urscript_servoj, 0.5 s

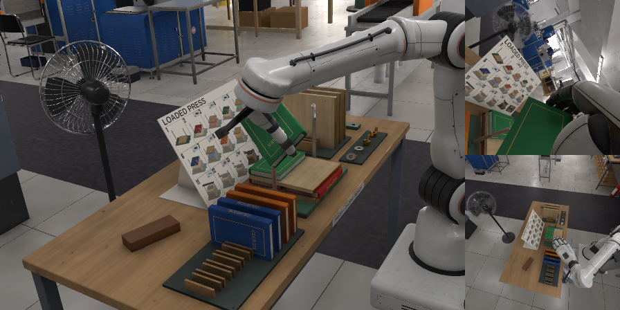R joints -54 1 98 -111 137 24, 438 162 322, -4 -60 -80, 79 -51 34, 136, tips 22 -28 168, 31 162 169, 6 162 170, -17 163 165, -40 152 143. Torso joints 425. Base. Camera -136 1120 762, 53 -74 -41, -83 -56 -8
servoj([-0.9390, 0.0145, 1.7020, -1.9447, 2.3952, 0.4133])
rq_move(0)
set_thumb([0.022, -0.028, 0.168])
set_index([0.031, 0.162, 0.169])
set_middle([0.006, 0.162, 0.170])
set_ring([-0.017, 0.163, 0.165])
set_little([-0.040, 0.152, 0.143])
set_torso([0.425])
set_base([0.000, 0.000, 0.0000])

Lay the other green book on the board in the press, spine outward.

servoj([-0.7323, -0.2558, 2.0191, -1.6840, 2.1141, 0.8963])
set_thumb([0.017, 0.002, 0.175])
set_index([0.030, 0.140, 0.176])
set_middle([0.006, 0.150, 0.173])
set_ring([-0.018, 0.157, 0.167])
